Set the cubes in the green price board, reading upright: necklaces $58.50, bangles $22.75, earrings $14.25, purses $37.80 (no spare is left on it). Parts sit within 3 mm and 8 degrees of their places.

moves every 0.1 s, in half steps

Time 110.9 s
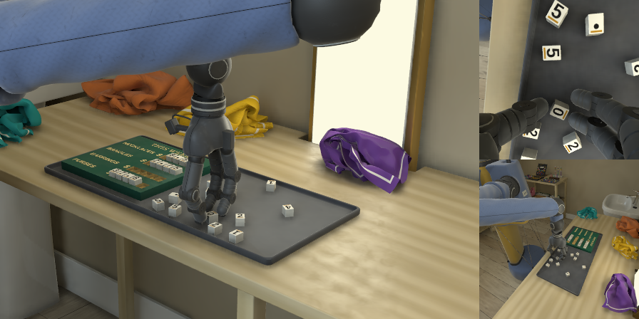C521 R489649576500600500553500585024t500476677i515523678m485522679e526536480

Rt500506500i500495500m500494500
Rt500505500i500495500m500495500
Rt500502499i500499500m500498499
Rt500502498m500497498
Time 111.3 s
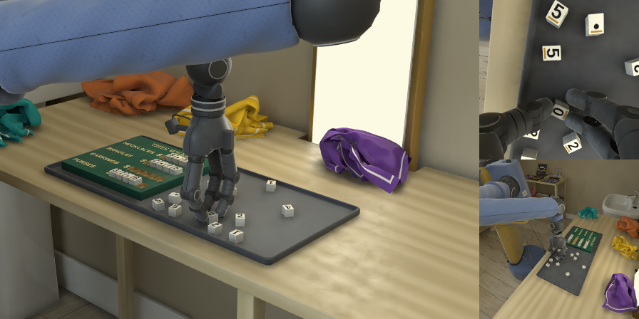C521 R489649576500600500552500585013t500482677i515517678m485518679e526536480

Re501502494
R498494500t500504499i500498499m500495499e498492498
R498486500e495480497
R498476498e489462496
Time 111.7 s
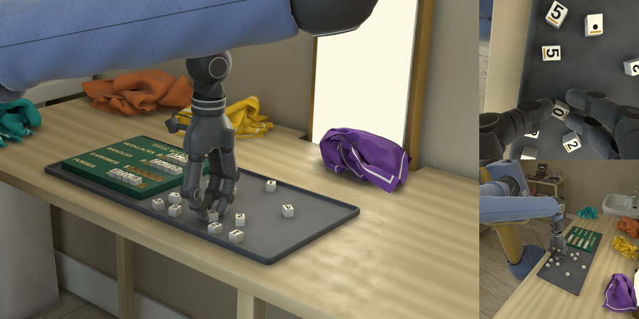C521 R489648577500600499552500585013t500482676i515517678m485518678e525532480

R494468501502494500500e482438500
R489466507500478500500e474412514
R486468511500458500500e470408523
R479478517500438500500e479440525
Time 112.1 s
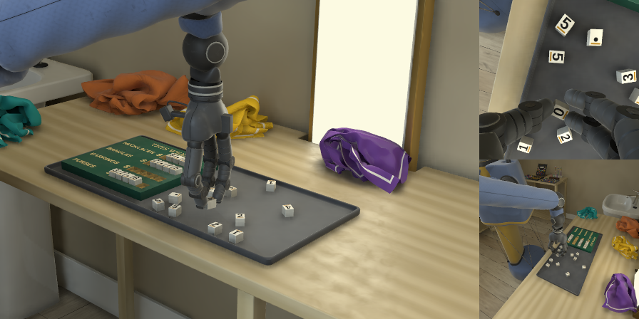C521 R487642578501600499538500593012t500482677i515516677m485518679e519514484

R474484522500422502500e490468527
R470492523500412502500
R468494523500406500500e501496533
R465496526500404500500e503498534
